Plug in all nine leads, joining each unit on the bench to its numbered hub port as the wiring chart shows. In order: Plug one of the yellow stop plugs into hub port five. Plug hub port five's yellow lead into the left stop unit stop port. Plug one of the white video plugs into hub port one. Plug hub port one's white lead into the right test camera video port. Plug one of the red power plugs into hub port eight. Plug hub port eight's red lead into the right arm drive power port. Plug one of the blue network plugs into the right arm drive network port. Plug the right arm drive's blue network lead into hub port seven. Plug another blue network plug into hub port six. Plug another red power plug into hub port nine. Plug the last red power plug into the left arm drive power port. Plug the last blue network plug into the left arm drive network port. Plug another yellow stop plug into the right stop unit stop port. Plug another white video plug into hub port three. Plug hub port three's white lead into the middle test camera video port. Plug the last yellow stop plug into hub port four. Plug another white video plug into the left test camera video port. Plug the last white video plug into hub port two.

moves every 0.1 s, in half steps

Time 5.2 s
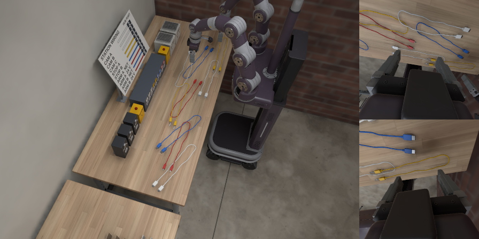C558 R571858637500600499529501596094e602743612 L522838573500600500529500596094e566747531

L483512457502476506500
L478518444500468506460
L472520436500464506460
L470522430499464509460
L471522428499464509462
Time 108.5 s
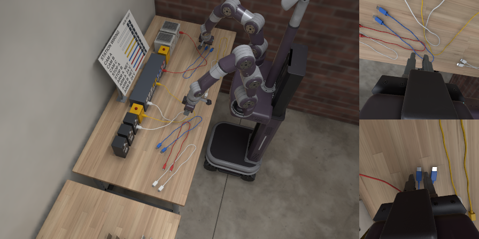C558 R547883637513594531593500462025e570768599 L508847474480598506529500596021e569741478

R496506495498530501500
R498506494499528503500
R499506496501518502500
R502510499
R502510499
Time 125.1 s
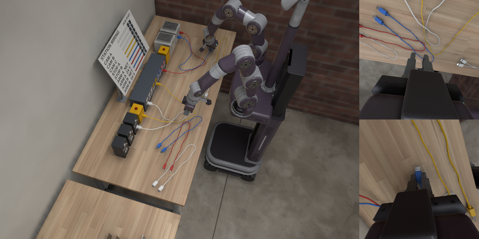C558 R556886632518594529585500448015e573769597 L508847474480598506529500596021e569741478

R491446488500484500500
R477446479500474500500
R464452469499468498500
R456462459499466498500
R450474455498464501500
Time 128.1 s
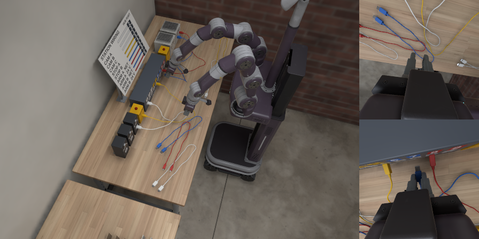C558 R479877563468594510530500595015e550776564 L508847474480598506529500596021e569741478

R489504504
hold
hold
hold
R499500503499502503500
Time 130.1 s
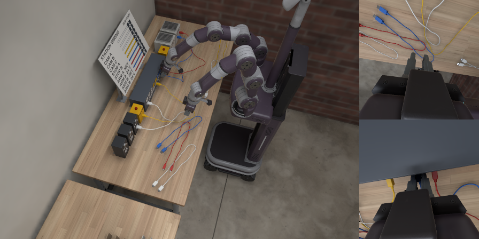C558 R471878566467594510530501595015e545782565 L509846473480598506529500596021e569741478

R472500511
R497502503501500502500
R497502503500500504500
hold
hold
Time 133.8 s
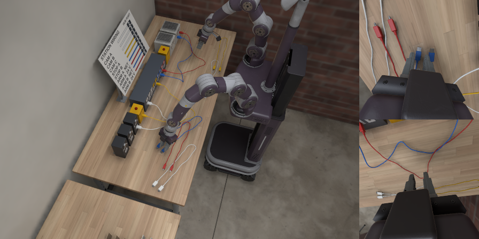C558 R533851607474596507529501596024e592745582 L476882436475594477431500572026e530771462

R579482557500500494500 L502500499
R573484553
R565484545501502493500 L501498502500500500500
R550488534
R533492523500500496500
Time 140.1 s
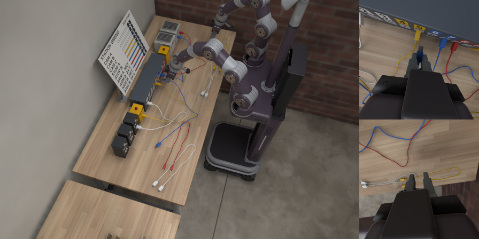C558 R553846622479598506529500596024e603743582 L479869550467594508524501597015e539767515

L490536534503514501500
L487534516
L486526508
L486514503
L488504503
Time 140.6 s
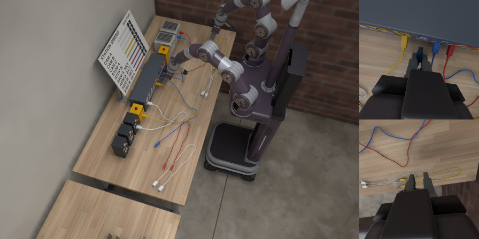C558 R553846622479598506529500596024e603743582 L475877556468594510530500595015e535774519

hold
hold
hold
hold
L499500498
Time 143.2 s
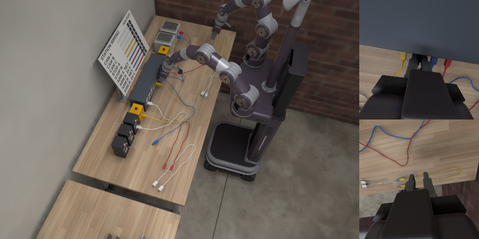C558 R554846622479597506529500596024e603743582 L468877558468594510530500595015e531780520

L496502500500500500500
L496502500501500504500
hold
hold
L494500500
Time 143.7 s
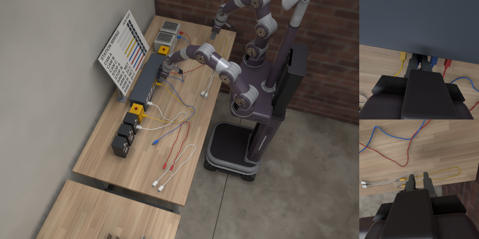C558 R553846622479598506529500596024e603743582 L468877558467594510530500595015e531779520

hold
hold
L497500499501500504500
L501500497
L505498496
hold
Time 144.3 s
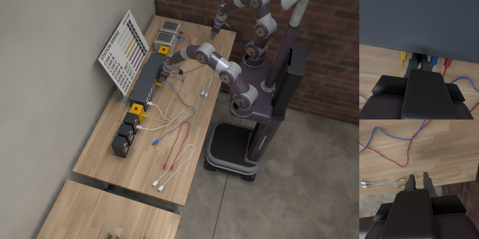C558 R552846622479598506529500596024e603743582 L468877558466593511530500595015e532778520

hold
L506498498500500500510
L506498498500500500509
hold
hold
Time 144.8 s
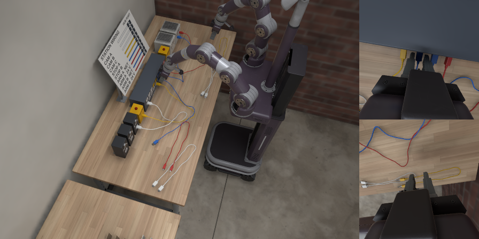C558 R553846622479598506529500596024e603743582 L469877557466593511530500595024e532778520

L499500498
hold
hold
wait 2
L505486496
L508472493500498500500
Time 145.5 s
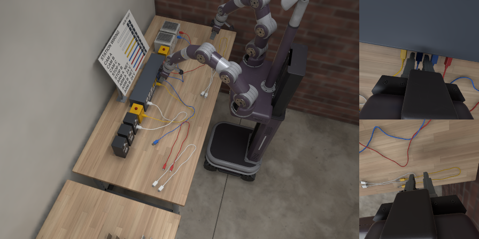C558 R553846622479598506529500596024e603743582 L469877557466593511530500595024e532777519

L509462479500494500500
L510458461500488500500
L510464434500482500500
L510476412499478498500
L508486402499474498500
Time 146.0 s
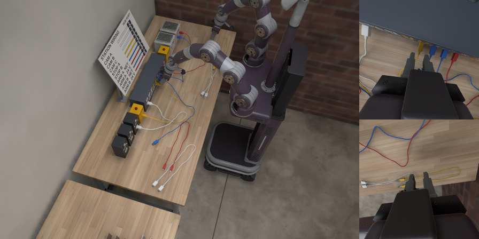C558 R553846622479598506529500596024e603743582 L471867544465593507518500598024e536767512

L506494401499474498500
L506500401500474500500
L505502399500472500500
L505500399499472498500
L505500399497474499500
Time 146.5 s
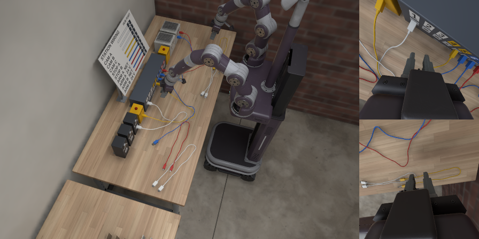C558 R553846622479598506529500596024e603743582 L472867517465593498492499600024e538762500

L507502398497474499500
L505500399500474500500
L506500401500474500500
L506500401497474499500
L507500398497474499500
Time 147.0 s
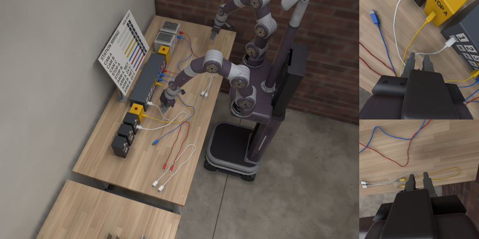C558 R553846622479598506529500596024e603743582 L473867489467594490469499595024e538760488

L507500398498472501500
L508500400498472501500
L506498401499474498500
L506498401499474498500
L508500400498474501500
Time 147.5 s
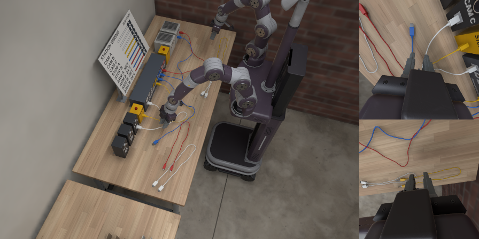C558 R553846622479598506529500596024e603743582 L475867462471594482446499584024e537760476

L508500400498474501500
L507498403498474501500
L508498402498472501500
L508500400499472498500
L508504402499474498500
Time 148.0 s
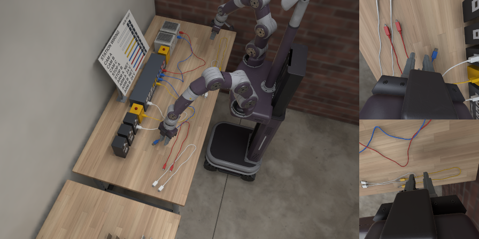C558 R553846622479598506529500596024e603743582 L476868435477594476426499568024e536763464

L509508404498474501500
L506520407498474501500
L506534418498474501500
L507544441498474501500
L507546469498474501500
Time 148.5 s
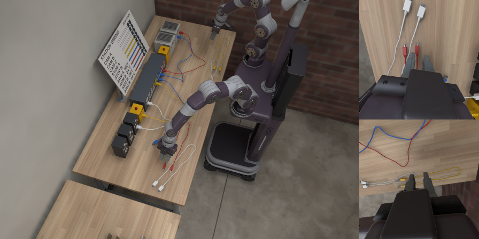C558 R552846621479598506529500596024e603743582 L477876413484594471412499548024e532773452

L504536488498478501500
L503524497498486501500
L503510501498494501500
L503502501
hold
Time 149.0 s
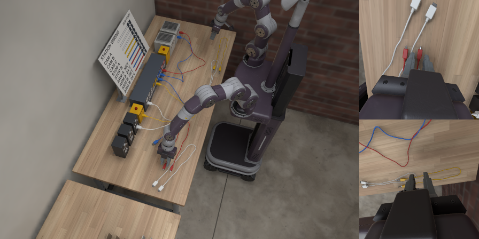C558 R552846621479598506529500596024e603743582 L478882411487594468407500537024e529778451

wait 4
L503496503
hold
hold
hold
L502502499500498500497
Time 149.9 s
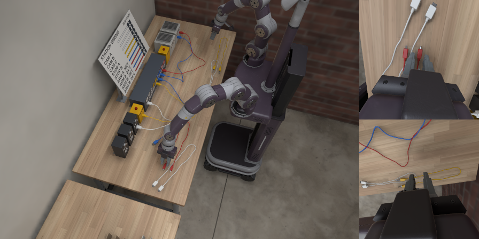C558 R552846621479598506529500596024e603743582 L478882411487594468407500537024e529777451

L500504500500496500500
L497506499500496500500
L496506500500496500500
L497508499500496500500
L502508499
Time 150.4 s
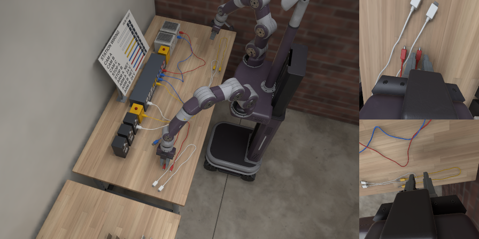C558 R552846621479598506529500596024e603743582 L477884411489594468406500534021e528780451

L502508499
L503508501
L503508501
L503510501
L503510501
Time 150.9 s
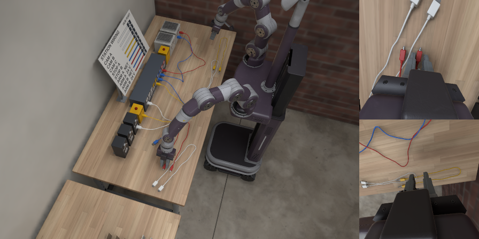C558 R552846621479598506529500596024e603743582 L477887411489594468406500534021e527782451

L503508501
L503498501
hold
hold
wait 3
L502496499
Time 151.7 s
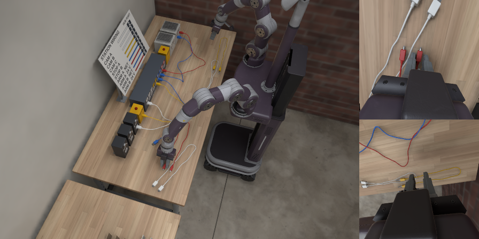C558 R553846621479598506529500596024e603743582 L477888411489594468406500534021e527783450

L502496499500500500479
hold
hold
hold
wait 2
L501484502
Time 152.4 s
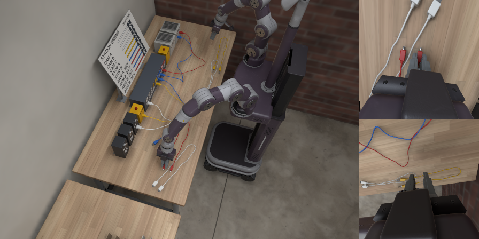C558 R552846621479598506529500596024e603743582 L477888411489594468406500534012e527782450

L501470502
L503456507500504500500
L504444520500510500500
L504442543500516500500
L505446567502522499500
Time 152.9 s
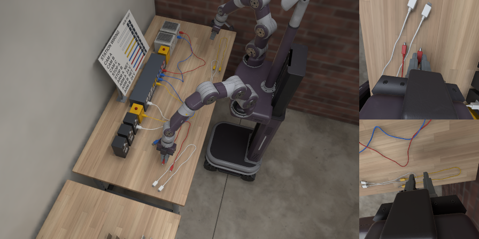C558 R553846621479598507529500596024e603743582 L477876416486594468409500541012e531773455

L506462586502524499500
L507478594502522499500
L506488597502522499500
L507494598502524499500
L507498598502524499500
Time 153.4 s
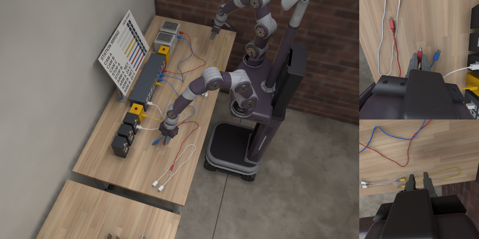C558 R552846622479598507529500596024e603743582 L478870438480594472419500558012e536764468

L508498596502524499500
L506498597502524499500
L507498598502524499500
L507498598502524499500
L507496598503522501500
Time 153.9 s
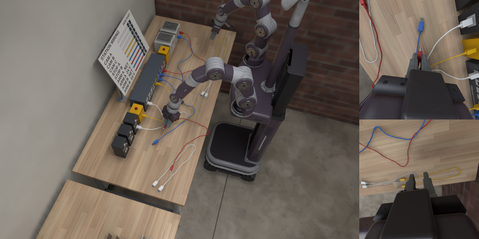C558 R553846622479598507529500596024e603743582 L480869467474594478435500576012e539761480

L509496598502524499500
L509498598502524499500
L507498598502524499500
L506498597502524499500
L507496598503524501500
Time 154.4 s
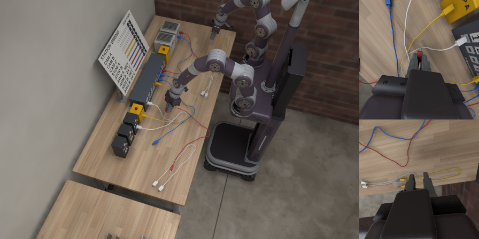C558 R553846622479598507529500596024e603743582 L481869494470594484454500589012e542761492

L509496598503524501500
L509496598502524499500
L507496598502524499500
L507498598502524499500
L507498598502524499500
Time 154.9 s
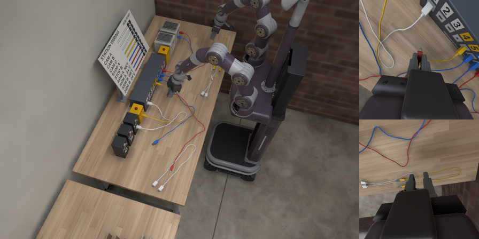C558 R553846622479598506529500596024e603743582 L483868522467594491475500597012e544762504

L509496598502524499500
L509496598503524501500
L508496596501524502500
L509496598501524502500
L509498598502524499500
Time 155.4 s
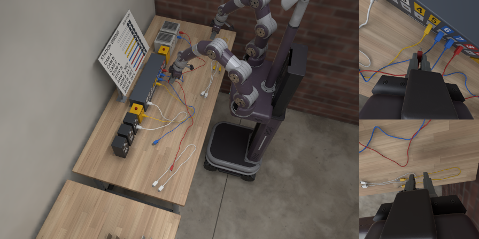C558 R553846622479598506529500596024e603743582 L485867548466594498497501600012e545766516

L507496598502524499500
L508498596502524499500
L508500596503524501500
L504506591503524501500
L501514579502522499500
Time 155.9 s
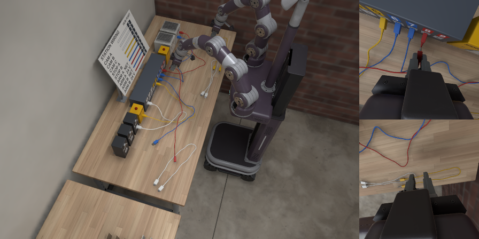C558 R553846622479598506529500596024e603743582 L487868575467594506520500598012e544774528

L497526557503518501500
L491536536503514501500
L485534517503508501500
L483526507
L486514501
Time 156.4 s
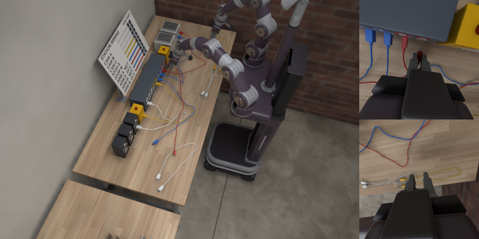C558 R553846622479598506529500596024e603743582 L484876585468594510530500595012e541784534

L489504500
L494498500500500500500
hold
hold
hold
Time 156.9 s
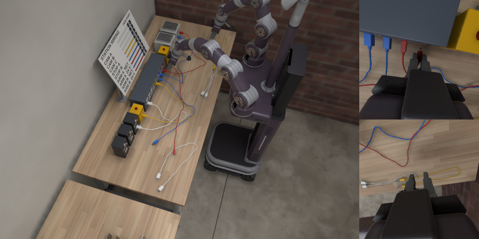C558 R553846622479598506529500596024e603743582 L482877585468594510530500595012e540786534

hold
hold
L500500496
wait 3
L499498498
L495498498
L491498499
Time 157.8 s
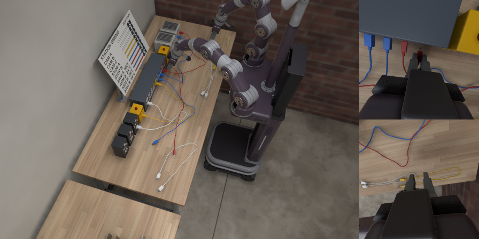C558 R553846622479598506529500596024e603743582 L481877585468594510530500595012e539787534

L490498502
L490498502
L491498499
L489498500
L487498501501500502500
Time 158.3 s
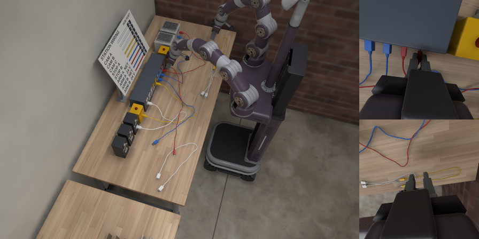C558 R553846622479598506529500596024e603743582 L479877586468594510530500595012e538789534

L484498502501500504500
L482498503
L480498504
L476498505502500506500
L474498506
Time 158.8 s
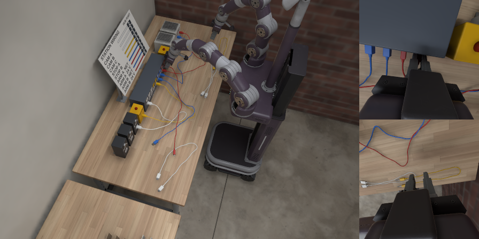C558 R553846622479598506529500596024e603743582 L478877586468594510530500595012e537791535

L474498506
L497502499500500500500
hold
hold
hold
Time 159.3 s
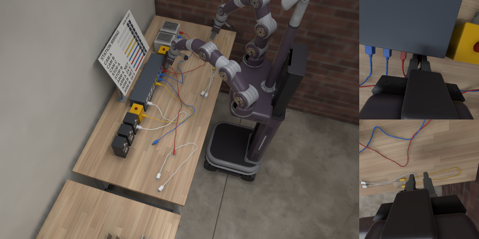C558 R553846622479598506529500596024e602743582 L478877586469594510530500595012e537790535

hold
hold
L501502497
L507502495
hold
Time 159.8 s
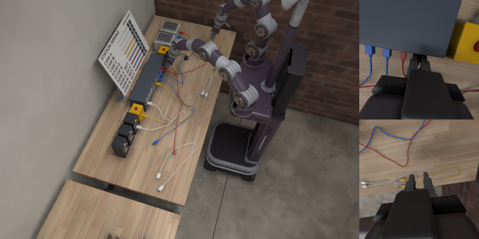C558 R553846622479598506529500596024e603743582 L478877586468594510530500595012e537790534

hold
hold
L503496497500500500500
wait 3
L501498497
hold
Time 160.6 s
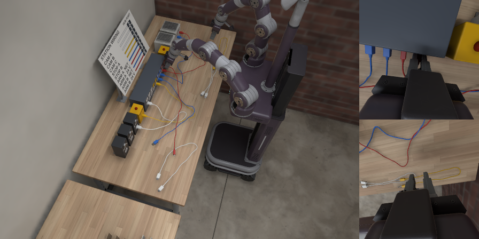C558 R553846622479598506529500596024e603743582 L478877586468594510530500595012e537790534

hold
hold
L503498497500500500510
L503498497500500500509
hold
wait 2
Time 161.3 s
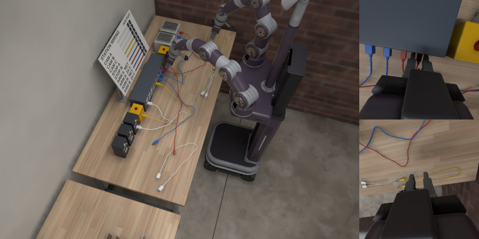C558 R553846622479598506529500596024e603743582 L478877586468594510531500595021e538790534

hold
L507486495499500498500
L512474491499498498500
L515466477500492500500
L513460458502486499503
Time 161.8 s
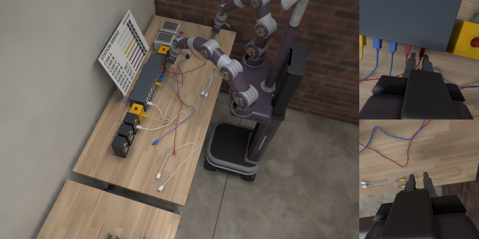C558 R553846622479598506529500596024e603743582 L480872583468594509526500596021e539785533

L512464433502476499500
L509476410500470500500
L509486398497468499500
L507494394497466499500
L507498394500466500500
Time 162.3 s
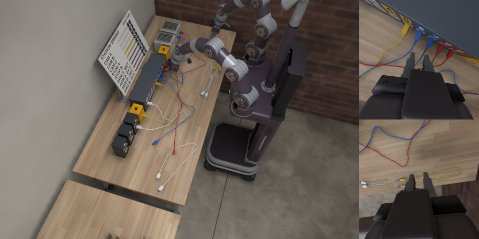C558 R553846622479598506529500596024e603743582 L482867558467594500498500600024e542771521

L507500394500466500500
L507500394497466499500
L507500394497466499500
L507502394500466500500
L509502393500466500500
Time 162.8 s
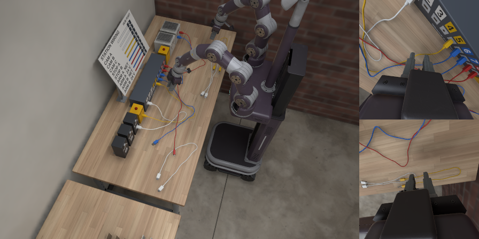C558 R553846622479598506529500596024e603743582 L484867529469594490466499594024e544764509

L509500393497468499500
L507500394497468499500
L508500396498466501500
L510500395498466501500
L512500394498466501500
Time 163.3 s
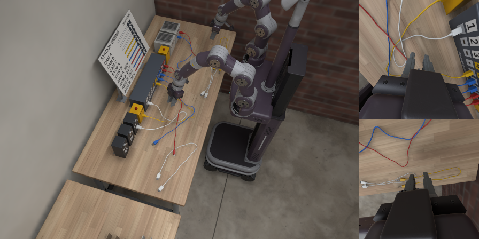C558 R553846622479598506529500596024e603743582 L486868500473594480439499579024e544761497

L511500392498466501500
L510500395498466501500
L510500395499466498500
L510498395500466500500
L510500395498466501500
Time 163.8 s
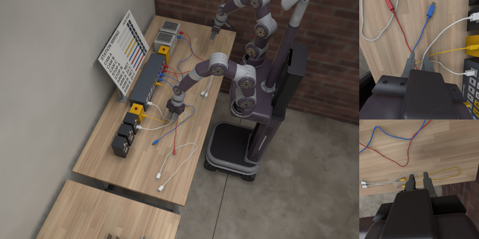C558 R553846622479598506529500596024e603743582 L488868474480595474419499559024e544760485

L511500397498466501500
L511500397497466499500
L511502397497468499500
L511508397498468501500
L509522404498466501500
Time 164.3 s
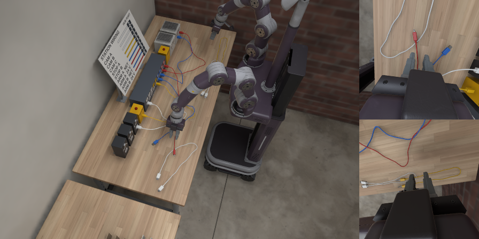C558 R553846622479598506529500596024e603743582 L490869446490595470405500531024e541762472

L510534416498466501500
L508542443496466501500
L507546469496468501500
L506538489498474501500
L503524497498482501500
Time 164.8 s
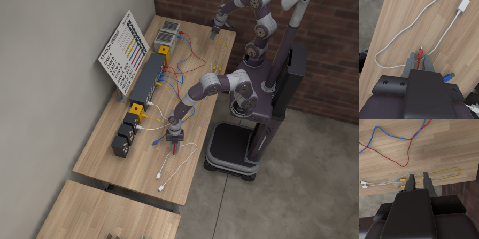C558 R552846622479598506529500596024e603743582 L492881433500594467400500499024e534772465

L502510499
L503502501500498500500
hold
hold
L502498499
hold
hold
L503498501
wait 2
L503498501500500500496
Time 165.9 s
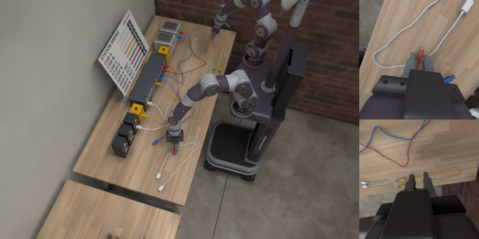C558 R553846622479598506529500596024e603743582 L492882433501594467400500497024e533773465

L499502498
L497506497498500501500
L499508496
L499508498498502501500
L502508499
